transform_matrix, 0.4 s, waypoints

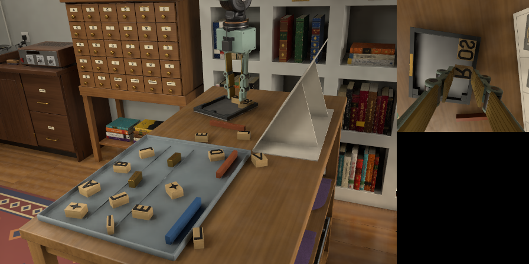R 849 -651 78, 0 0 -100, -33 -94 0, 41. Camera -442 -1117 533, 82 40 -41, 42 -91 -6
matrix: 0.944 -0.329 0.001 0.849 -0.329 -0.944 0.002 -0.651 0.001 -0.002 -1.000 0.078; gripper: 0.041

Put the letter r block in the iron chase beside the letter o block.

matrix: 0.944 -0.330 0.000 0.854 -0.330 -0.944 0.002 -0.653 -0.001 -0.002 -1.000 0.054; gripper: 0.037
